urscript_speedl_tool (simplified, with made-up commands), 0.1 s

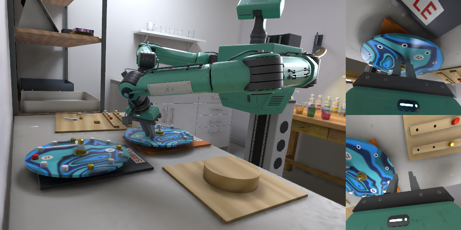R -112 186 1040, 1 100 0, -43 1 90, 30. L -62 240 836, 27 85 46, -87 0 50, 13. Base. Camera 292, 2 19 98, 100 -8 0

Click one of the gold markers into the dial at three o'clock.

right: speedl(in_tool([0.067, 0.226, 0.002, 0.00, 0.00, 0.00]), a=5)
right: rq_move(186)
left: speedl(in_tool([-0.002, 0.003, 0.001, 0.00, 0.00, 0.00]), a=5)
left: rq_move(226)
set_base([0.000, 0.000, 0.00])
